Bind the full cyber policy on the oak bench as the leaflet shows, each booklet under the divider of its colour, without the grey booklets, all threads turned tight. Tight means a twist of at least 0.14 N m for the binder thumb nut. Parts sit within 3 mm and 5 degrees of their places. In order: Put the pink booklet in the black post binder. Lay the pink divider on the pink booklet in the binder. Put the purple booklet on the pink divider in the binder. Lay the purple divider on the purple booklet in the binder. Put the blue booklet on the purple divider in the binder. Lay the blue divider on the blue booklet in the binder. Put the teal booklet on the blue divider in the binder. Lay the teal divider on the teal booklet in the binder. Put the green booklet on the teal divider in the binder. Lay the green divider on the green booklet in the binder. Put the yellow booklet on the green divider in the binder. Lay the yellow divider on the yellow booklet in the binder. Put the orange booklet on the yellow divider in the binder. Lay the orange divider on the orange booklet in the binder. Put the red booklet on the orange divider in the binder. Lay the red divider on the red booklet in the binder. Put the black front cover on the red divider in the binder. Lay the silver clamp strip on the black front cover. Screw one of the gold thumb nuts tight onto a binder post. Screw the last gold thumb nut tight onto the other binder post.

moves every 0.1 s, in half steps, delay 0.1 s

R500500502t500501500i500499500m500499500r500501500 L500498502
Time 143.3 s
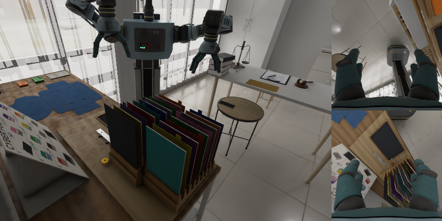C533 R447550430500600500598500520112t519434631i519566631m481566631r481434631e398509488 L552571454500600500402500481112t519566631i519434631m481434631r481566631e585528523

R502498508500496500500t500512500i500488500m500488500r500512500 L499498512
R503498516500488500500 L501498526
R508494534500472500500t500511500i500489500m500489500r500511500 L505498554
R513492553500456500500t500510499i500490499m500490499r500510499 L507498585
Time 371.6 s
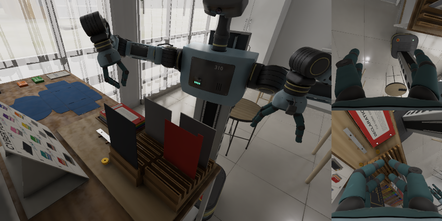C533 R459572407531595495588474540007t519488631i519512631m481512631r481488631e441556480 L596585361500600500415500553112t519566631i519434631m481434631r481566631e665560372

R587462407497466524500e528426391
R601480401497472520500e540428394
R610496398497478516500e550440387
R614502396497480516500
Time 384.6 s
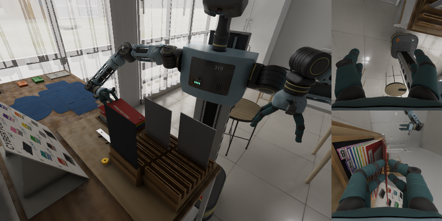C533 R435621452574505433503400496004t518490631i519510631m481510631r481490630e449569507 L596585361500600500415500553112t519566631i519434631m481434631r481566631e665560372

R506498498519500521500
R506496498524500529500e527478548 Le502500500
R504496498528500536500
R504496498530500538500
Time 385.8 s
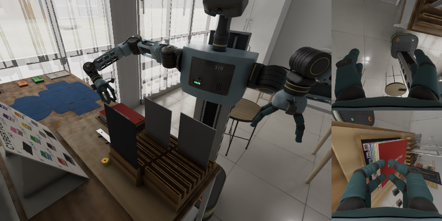C533 R430621457561557445543418462004t518490631i519510631m481510631r481491630e459561521 L596585361500600500415500553112t519566631i519434631m481434631r481566631e665560372

R500430462499480516500r500498501
R518418429499468524500i500502500
R527416405498460528500t500499500m500501500r500498501
R530416395498456530500
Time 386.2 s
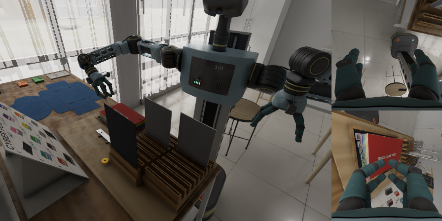C533 R429609450562564454556423469006t518489631i519512631m481511631r481490631e457560519 L596585361500600500415500553112t519566631i519434631m481434631r481566631e665560372

R530418391496454532500
R532418392496454534500r500499500
R534418392496456534500
R534418392496456532500
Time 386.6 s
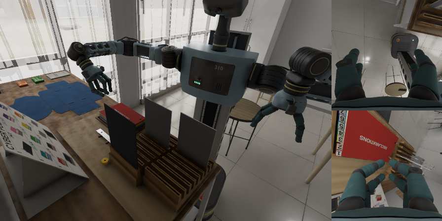C533 R434595431558576470576437488008t518488631i519512631m481512631r481488631e450562509 L596585361500600500415500553112t519566631i519434631m481434631r481566631e665560372

R534418392496456532500e460492382
R532418392496454532500e469478374
R534418392496454534500
R534418392496456534500
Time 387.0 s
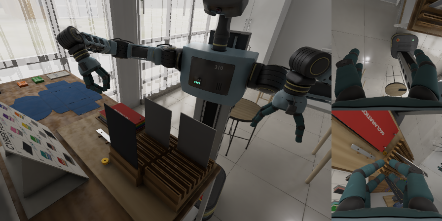C533 R439581412549586484587453512008t518488631i519512631m481512631r481488631e442561489 L596585361500600500415500553112t519566631i519434631m481434631r481566631e665560372

R536420392496456534500e507440364
R536422392496456534500e525418373
R536422394498454534500e545404378
R542432394496456534500e558404387
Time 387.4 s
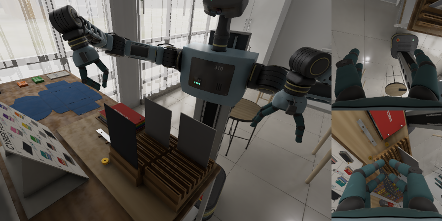C533 R444567393533594495588471537008t518488631i519512631m481512631r481488631e442551465 L596585361500600500415500553112t519566631i519434631m481434631r481566631e665561372

R552450395496456536500e570412398
R564474395496456536500e575426408
R572494396496456534500e579448412
R573516404496462530500
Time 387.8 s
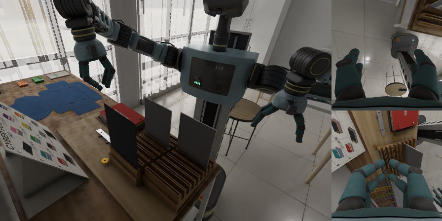C533 R453559374514599501579489561008t518488631i519512631m481512631r481488631e454535446 L596585361500600500415500553112t519566631i519434631m481434631r481566631e665560372

R566538419495470524500
R551552441495480516500
R534560464
R517558483
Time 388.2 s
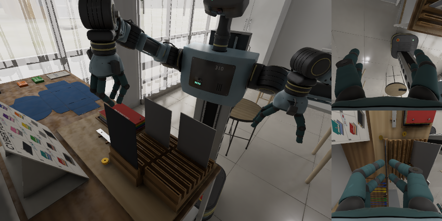C533 R464565360500600501567500574008t518488631i519512631m481512631r481488631e464532433 L597586361500600500415500553112t519566631i519434631m481434631r481566631e665561372

R506548496
R500536502
R498524504
R498514504
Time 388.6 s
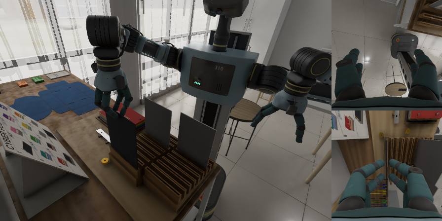C533 R466573358500600500567500574008t518488631i519512631m481512631r481488631e463536433 L596585361500600500415500553112t519566631i519434631m481434631r481566631e665561372

R500508502
hold
hold
hold
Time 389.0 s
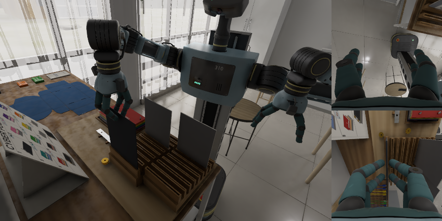C533 R466575358500600500567500574008t518488631i519512631m481512631r481488631e462536433 L596585361500600500415500553112t519566631i519434631m481434631r481566631e666561372

hold
hold
R498498506
R498500506
R498500506
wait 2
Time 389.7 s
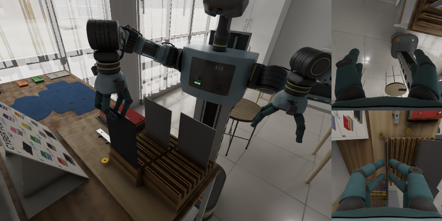C533 R465575358500600500567500574008t518488631i519512631m481512631r481488631e461536433 L596585361500600500415500553112t519566631i519434631m481434631r481566631e665561372

hold
Rt500504500i500494500m500495500r500505500
hold
Rt500504500i500494500m500495500r500505500
Rt500504500i500495500m500495500r500505500
R500494504t500508496i500486493m500487493r500513493
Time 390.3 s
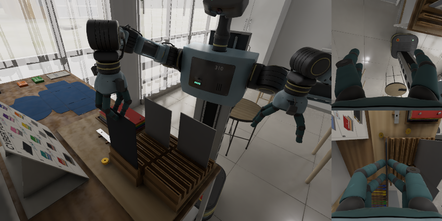C533 R465575358500600500567500574001t518491631i519508632m481508632r481491631e461536433 L596585361500600500415500553112t519566631i519434631m481434631r481566631e665561372

R500484504t500516491i500474483m500474484r500525484
R498466504t500523485i500465473m500465473r500534474
R498444504t500522486m500467475
R487432513496500496500t500521487i500467475r500532476
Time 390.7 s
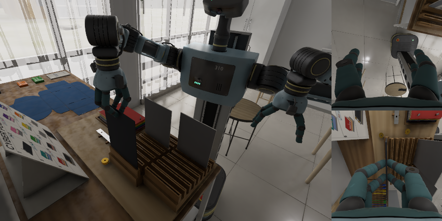C533 R465572358500600500567500574000t518493630i519506631m481506631r481494630e462536433 L596586361500600500415500553112t519566631i519434631m481434631r481566631e665561372

R470434530492500492500m500468476
R445446553487500485500
R422458574481500479500
R405468587477500475500
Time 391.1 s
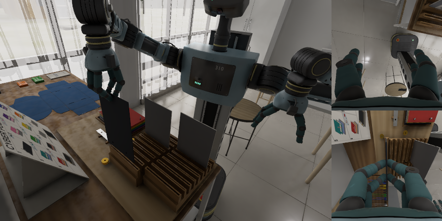C533 R459561364506600494567500574000t518494630i519506631m481506631r481494630e461533437 L597586361500600500415500553112t519566631i519434631m481434631r481566631e666561372

R399472593477500473500
R401474593477500473500
R405476591477500473500
R417488584482504471500
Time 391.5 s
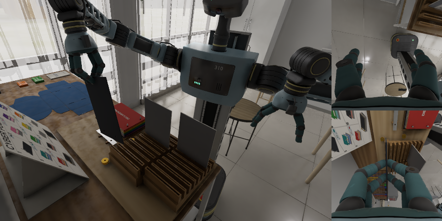C533 R442556379522595480567500574000t518494630i519506631m481506631r481494630e449536454 L596585361500600500415500553112t519566631i519434631m481434631r481566631e666561372

R438502577490508467500
R462520566498512466500
R483534557504516462500
R497544554510520460500e486530545
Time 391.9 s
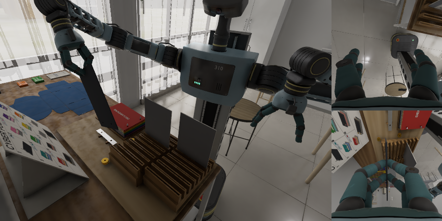C533 R432557392539588472570491571000t518494630i519506631m481506631r481494630e445542466 L596585361500600500415500553112t519566631i519434631m481434631r481566631e665561372

R501548552512520461500
R503548552512520461500
R501550552510520458500
R501550550510520458500
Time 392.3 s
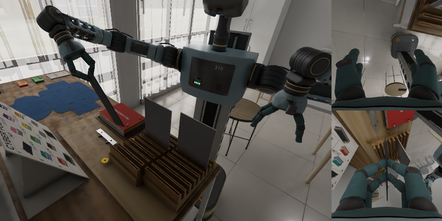C533 R432565401555578472574470560000t518494630i519506631m481506631r481494630e442548475 L596585361500600500415500553112t519566631i519434631m481434631r481566631e665561372

R501550550512520459500
R503548550512520459500
R505548552512520459500
R503548552510520458500
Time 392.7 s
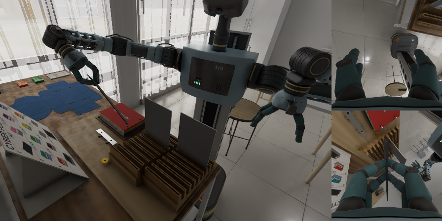C533 R433574409570564468570448548000t518494630i519506631m481506631r481494630e442555483 L596585361500600500415500553112t519566631i519434631m481434631r481566631e665561372

R503550552510520460500
R503550552510520460500
R503550552512520461500
R503550552512520459500
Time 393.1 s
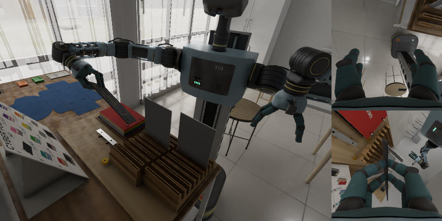C533 R433582418579548462560429536000t518494629i519506631m481506631r481494630e443561493 L596585361500600500415500553112t519566631i519434631m481434631r481566631e665561372

R503550552510520458500
R505550550510520458500
R505550552510520460500
R505550552510520460500
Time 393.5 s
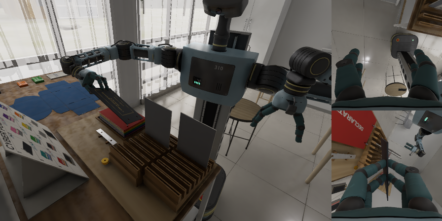C533 R434591427584530454544414524000t518494629i519506631m481506631r481494630e446564500 L596585361500600500415500553112t519566631i519434631m481434631r481566631e665560372

R505548552510520460500
R505548552510520460500
R505550552512518461500
R505550552512518461500t500519488m500467475r500532477
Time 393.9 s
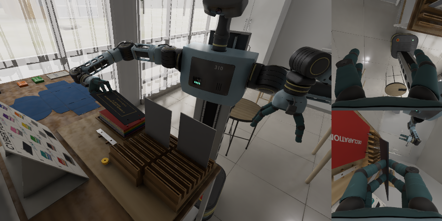C533 R435600436583512445524404514000t518494629i519506631m481506631r481494630e448566506 L596585361500600500415500553112t519566631i519434631m481434631r481566631e665560372

R505550550510520460500
R506550546510518464500
R506548538508516470500
R505540526505510478500
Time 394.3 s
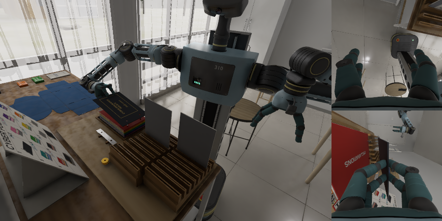C533 R435609444577497436502400506000t518494629i519506631m481507631r481494630e450567508 L596585361500600500415500553112t519566631i519434631m481434631r481566631e665560372

R503532514
R504518506
R504508502
hold
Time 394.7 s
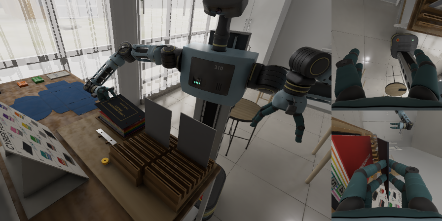C533 R435614447574493434495400505000t518494629i519506631m481507631r481494630e449569506 L596585361500600500415500553112t519566631i519434631m481434631r481566631e665560372

Rt500519490i500466474
hold
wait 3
R504498498
hold
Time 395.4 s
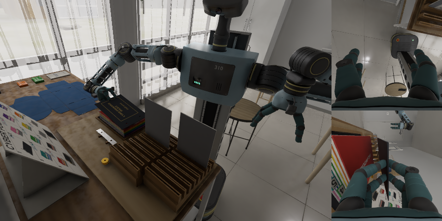C533 R435614447574493434495400505000t518494629i519506631m481507631r481494630e449569506 L596585361500600500415500553112t519566631i519434631m481434631r481566631e665560372

hold
hold
R501498512502502500500
R501500524
R500500532504502500500
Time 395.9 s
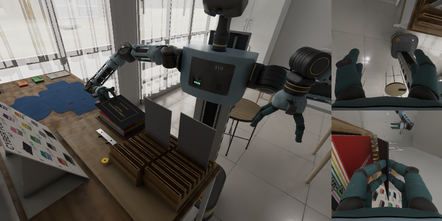C533 R436614447574494433495400504000t518494629i519506631m481507631r481494630e449569506 L596585361500600500415500553112t519566631i519434631m481434631r481566631e665560372

R500500532504502500500
R501500522
R501504512502500502500
R504522504502500504500
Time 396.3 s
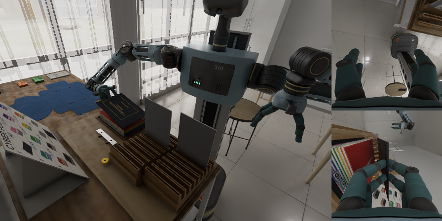C533 R435614452573495432495400502000t518494629i519506631m481507631r481494630e450568509 L596585361500600500415500553112t519566631i519434631m481434631r481566631e665560372

R504538500504500506500
R504534498t500519490m500466474r500531478
hold
hold
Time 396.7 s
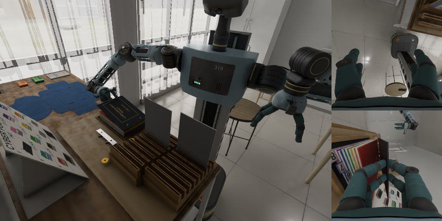C533 R435620452573499432498400500000t518494629i519506631m481507631r481494630e449569507 L596585361500600500415500553112t519566631i519434631m481434631r481566631e665560372

hold
hold
R502498500502500500500t500514493i500473482m500473482r500525485
Rt500505498i500490495m500490495r500509496
Rt500499500i500501500m500501500r500499500
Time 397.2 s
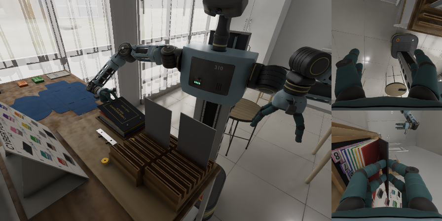C533 R435620452574499432498400499000t518494629i519506631m481507631r481494630e449569506 L596585361500600500415500553112t519566631i519434631m481434631r481566631e665560372

Rt500497500i500503500m500502500r500497500
hold
hold
R504498500500500502500
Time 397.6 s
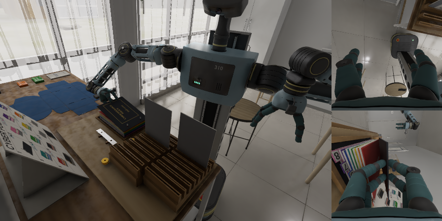C533 R435620452574499432498400499002t518490630i519509631m481509631r481491630e449569506 L596585361500600500415500553112t519566631i519434631m481434631r481566631e665560372

R504500500504500506500
R504500500507500510500
R504498500515500519500
R504498500523498527500
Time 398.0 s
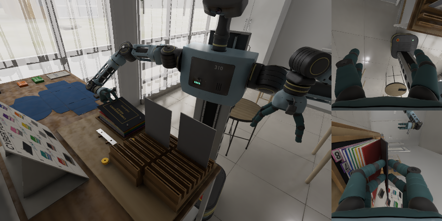C533 R436621452573504432502400496003t518490629i519509631m481509631r481491630e449568508 L596585361500600500415500553112t519566631i519434631m481434631r481566631e665560372

R506498498530498534500e533480550
R506498498532498538500
R506498496532500540500
R504498498532500540500
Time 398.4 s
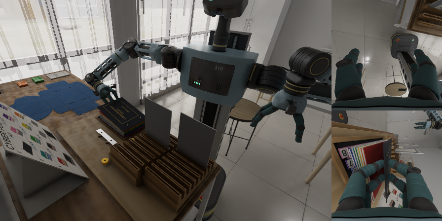C533 R436621451571530436522405479003t518490630i519509631m481509631r481491630e454565516 L596585361500600500415500553112t519566631i519434631m481434631r481566631e665561372

R498498504528500536500t500501500r500501499
R489498511525498527500e517494521
R475498525515500517500
R462496534507500510500
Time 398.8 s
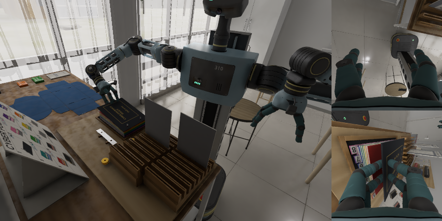C533 R435622452562554444540416464004t518490630i519510631m481510631r481490630e459562522 L596585361500600500415500553112t519566631i519434631m481434631r481566631e665561372

R458488538504498504500
R462476530502494504500t500501499
R478466507499486510500t500500501i500502500m500502500r500499501
R493462482499476518500t500498501r500498501
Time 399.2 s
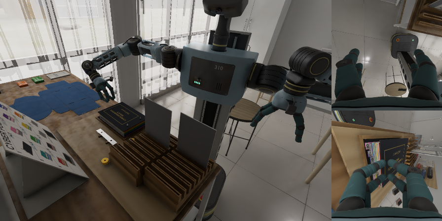C533 R428619458561558446544419462002t518491629i519510631m481510631r481491629e459562521 L596585361500600500415500553112t519566631i519434631m481434631r481566631e665560372

R504468458499464526500
R509478444498456532500t500498501r500498501
R509484436498452536500
R512488435496450538500
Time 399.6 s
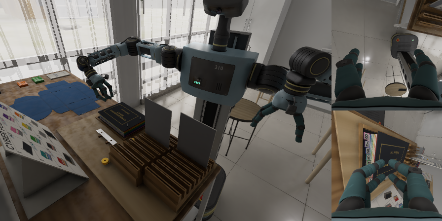C533 R428615451562568460564427475007t518489631i519512631m481511631r481489631e456562518 L596585361500600500415500553112t519566631i519434631m481434631r481566631e665560372

R512488435496450538500
R511488437496450536500
R513488437498450536500
R513490437498452538500
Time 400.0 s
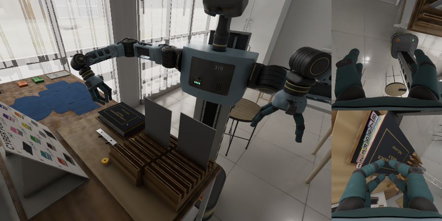C533 R429613440555580477582443499007t518488631i519512631m481512631r481489631e451563511 L596585361500600500415500553112t519566631i519434631m481434631r481566631e665560372

R514492435498452538500
R516496433496450538500
R518504427496450536500
R522512421496450536500
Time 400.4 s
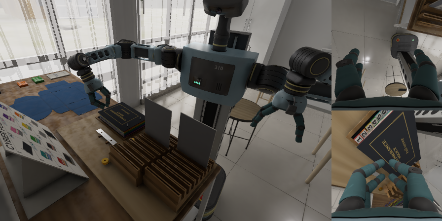C533 R431612428540591490589463526007t518488631i519512631m481512631r481489631e446564502 L596585361500600500415500553112t519566631i519434631m481434631r481566631e665560372

R525518417498452536500
R525520415498452538500e480502429
R527522415496450538500e484498427
R524526419496452536500
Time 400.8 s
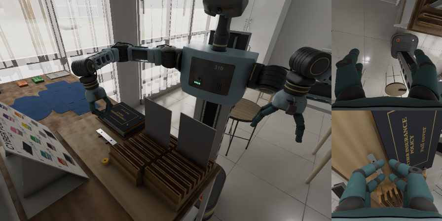C533 R435616414521598499583483553007t518488631i519512631m481512631r481489631e442565490 L596585361500600500415500553112t519566631i519434631m481434631r481566631e665560372

R522534429496458532500
R519542443497466526500
R512542465497478518500
R507538484
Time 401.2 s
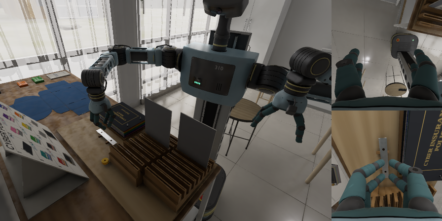C533 R438622401503600501569498572007t518488631i519512631m481512631r481489631e441565478 L596585361500600500415500553112t519566631i519434631m481434631r481566631e665560372

R502524498498496504500
hold
hold
hold
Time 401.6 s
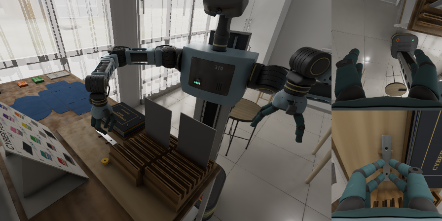C533 R438626400500600500567500575007t518488631i519512631m481512631r481489631e441567476 L596585361500600500415500553112t519566631i519434631m481434631r481566631e665560372

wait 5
R500504502t500490500i500510500m500510500r500489500
R500508502
R500516502m500509500r500491500
R500520502
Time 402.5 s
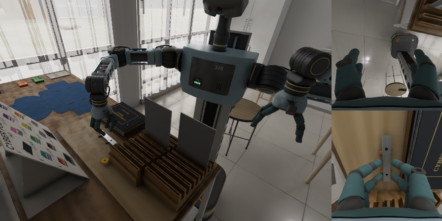C533 R438627400500600500567500575023t518480631i519519631m481519631r481480631e441567477 L596585361500600500415500553112t519566631i519434631m481434631r481566631e665560372

R502522502
R502522502
R502522502
R500522502
